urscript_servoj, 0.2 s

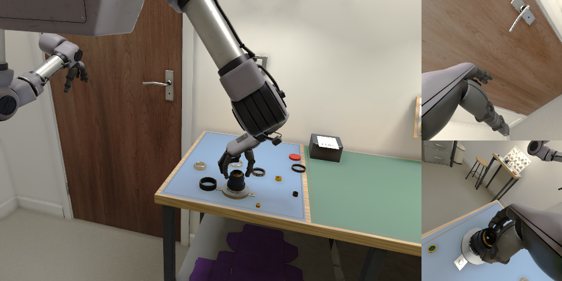R joints -19 38 102 72 -90 -106, 233 -370 69, 1 0 -100, -35 94 0, 54, tips 15 12 124, 24 81 126, 5 81 125, -11 40 66, -27 38 59. L joints -13 8 128 -11 -68 2, 419 354 252, 17 30 -94, -98 -2 -18, 96, tips 15 12 123, 26 -105 124, 5 -106 125, -16 -106 122, -40 -102 103. Torso joints 699. Base. Camera -592 -474 544, 89 21 -40, 25 -97 5
servoj([-0.3314, 0.6603, 1.7847, 1.2532, -1.5709, -1.8538]) # right
rq_move(112) # right
set_thumb([0.015, 0.012, 0.124]) # right
set_index([0.024, 0.081, 0.126]) # right
set_middle([0.005, 0.081, 0.125]) # right
set_ring([-0.011, 0.040, 0.066]) # right
set_little([-0.027, 0.038, 0.059]) # right
servoj([-0.2274, 0.1392, 2.2254, -0.1998, -1.1854, 0.0284]) # left
rq_move(0) # left
set_thumb([0.015, 0.012, 0.123]) # left
set_index([0.026, -0.105, 0.124]) # left
set_middle([0.005, -0.106, 0.125]) # left
set_ring([-0.016, -0.106, 0.122]) # left
set_little([-0.040, -0.102, 0.103]) # left
set_torso([0.699])
set_base([0.000, 0.000, 0.0000])

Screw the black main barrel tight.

servoj([-0.3265, 0.6554, 1.7813, 1.2492, -1.5813, -1.8491]) # right
set_thumb([0.014, 0.012, 0.124]) # right
set_index([0.023, 0.081, 0.126]) # right
servoj([-0.2277, 0.1412, 2.2257, -0.1975, -1.1860, 0.0298]) # left
set_base([0.000, 0.000, 0.0002])
